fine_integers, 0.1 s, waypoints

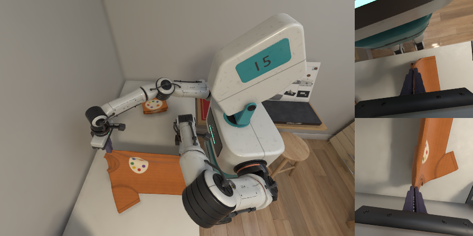R 631 -41 954, 12 -2 -99, 18 98 0, 3. L 256 26 955, -7 1 -100, 18 98 0, 5. Base. Camera 344 383 1675, -7 -64 -77, -100 9 1
63130,-4143,95414,2660,30107,-161,318,25600,2586,95499,-2704,-30605,-81,492,0,0,0

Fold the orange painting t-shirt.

63104,-4303,96915,2515,30115,-165,60,25660,3490,96871,-2611,-30608,-70,682,-26,0,-4
